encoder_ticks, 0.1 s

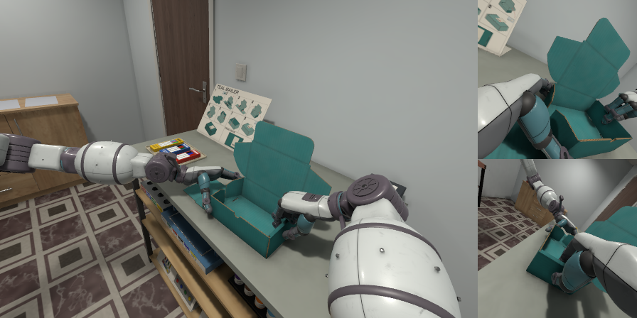R joints 69 37 -45 77 101 -79 -70, 747 -158 54, -1 22 -97, -6 97 22, 0, tips 23 50 151, 25 73 154, 9 56 79. L joints 52 45 -52 101 55 -17 68, 737 59 41, 11 -89 -44, -99 -10 -4, 119, tips 21 30 142, 29 -144 145, 6 -140 149. Torso joints 499. Base. Camera 347 -378 509, 61 63 -48, 74 -67 5
2835,2466,1540,2928,3200,1149,1252,0,23,50,151,25,73,154,9,56,79,2635,2563,1459,3195,2674,1859,2823,119,21,30,142,29,-144,145,6,-140,149,499,0,0,2048

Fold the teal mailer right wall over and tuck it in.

2836,2463,1525,2913,3202,1158,1238,0,25,65,145,27,55,147,9,56,79,2642,2561,1454,3192,2678,1860,2819,119,21,30,142,30,-141,147,6,-140,148,498,0,0,2048
